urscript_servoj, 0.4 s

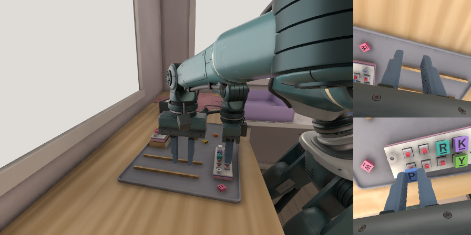R joints 77 2 -95 109 -104 90 113, 280 72 70, 0 0 -100, -10 -99 0, 17. L joints 103 47 -111 114 -86 76 -32, 413 187 122, 0 0 -100, 99 -12 0, 28. Torso joints 343. Base. Camera 376 629 390, 11 -94 -33, -99 -12 0
servoj([1.3363, 0.0351, -1.6497, 1.8990, -1.8159, 1.5656, 1.9763]) # right
rq_move(216) # right
servoj([1.8010, 0.8151, -1.9448, 1.9874, -1.5076, 1.3228, -0.5515]) # left
rq_move(191) # left
set_torso([0.343])
set_base([0.000, 0.000, 0.0000])

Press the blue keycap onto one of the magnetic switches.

servoj([1.3235, 0.0350, -1.6633, 1.8904, -1.8329, 1.5526, 1.9808]) # right
rq_move(255) # right
set_base([0.000, 0.000, -0.0001])
